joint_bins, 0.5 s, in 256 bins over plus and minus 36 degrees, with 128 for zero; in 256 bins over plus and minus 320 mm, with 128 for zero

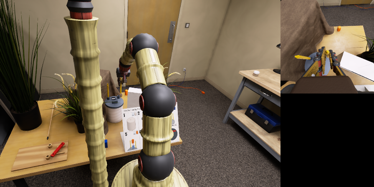R joints -8 18 33 74 4 23 -6, 807 122 324, 52 10 -84, 20 -98 0, 11. Torso joints 235. Base. Camera -303 134 943, 83 -13 -54, -11 -99 7

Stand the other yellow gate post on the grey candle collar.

122 127 132 133 121 120 139 0 128 128 128 128
